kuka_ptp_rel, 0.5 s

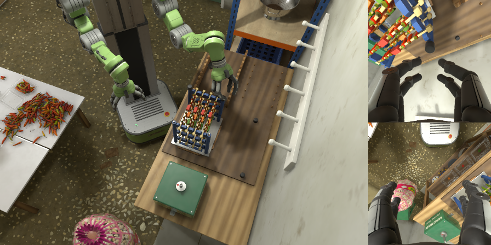R joints -11 -30 91 57 105 165 26, 441 -127 255, 0 0 -100, 0 100 0, 126, tips 18 -74 147, 18 74 147, -18 74 147, -18 -74 147. L joints 10 4 47 83 133 129 44, 609 295 305, 49 10 -87, -20 98 1, 32, tips 18 24 147, 18 -24 147, -18 -24 146, -18 25 147. Torso joints 804. Base. Camera 1180 -143 1373, -42 17 -89, 38 92 -1

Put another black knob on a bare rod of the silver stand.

R: PTP_REL {A1 1.03, A2 1.27, A3 -1.03, A4 -0.53, A5 0.72, A6 -0.39, A7 -0.50}
L: PTP_REL {A1 -0.92, A2 0.79, A3 -0.45, A4 -0.79, A5 -0.49, A6 -0.41, A7 0.75}
L: GRIP(32.3)
SET_base({forward 26.7, left -18.6, turn_left -4.32})
